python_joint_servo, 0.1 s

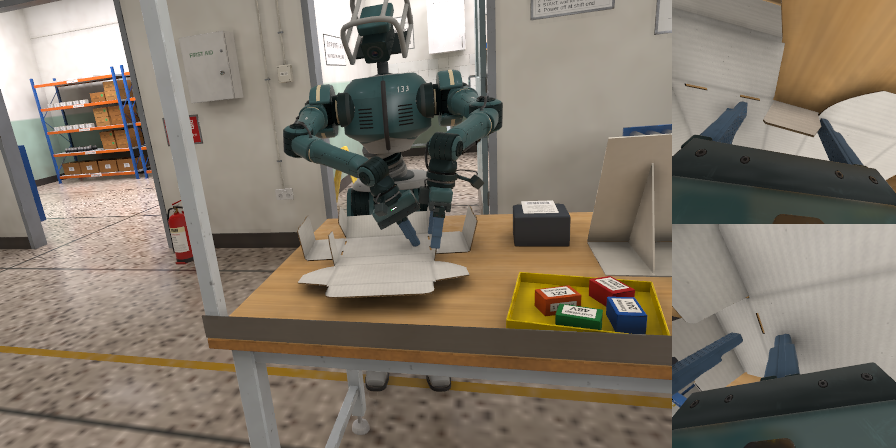R joints 80 7 -99 59 -75 56 -135, 544 63 15, 0 43 -90, 0 -90 -43, 0. L joints 82 12 -90 42 -86 78 -61, 625 107 53, 2 -17 -99, 100 0 2, 98. Torso joints 349. Base. Camera 1680 51 414, -95 -16 -28, -13 99 -11
right.servo_j([1.389, 0.123, -1.728, 1.027, -1.317, 0.981, -2.348])
right.gripper.move(0.000)
left.servo_j([1.434, 0.215, -1.565, 0.739, -1.504, 1.353, -1.073])
left.gripper.move(0.098)
torso.move(0.349)
base.move(0.000, 0.000, 0.000)

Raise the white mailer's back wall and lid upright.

right.servo_j([1.366, 0.103, -1.737, 0.993, -1.322, 0.972, -2.361])
left.servo_j([1.454, 0.265, -1.565, 0.847, -1.493, 1.393, -1.016])
left.gripper.move(0.096)
torso.move(0.348)
